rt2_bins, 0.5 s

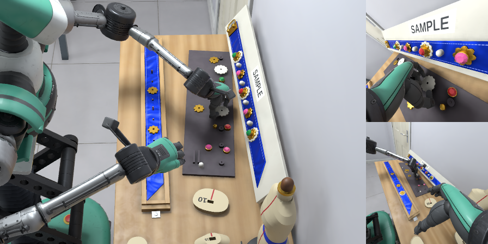R 391 -242 278, -21 37 -91, 80 60 6, 96, tips 15 -12 123, 21 106 124, 4 106 125, -13 107 122, -28 104 102. L 618 182 19, 9 -6 -99, -58 -81 -1, 24, tips 16 -19 107, 16 -74 108, 6 -43 70, -10 -40 62, -21 -39 56. Base. Camera 394 -1116 1305, 6 70 -71, 100 -6 2

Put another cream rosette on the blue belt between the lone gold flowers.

0 128 128 128 128 128 128 0 128 128 128 128 128 128 128 128 128 128 128 128 128 128 128 89 131 173 127 128 103 230 129 125 127 128 131 127 128 127 126 128 127 126 128 126 125 128 128 128
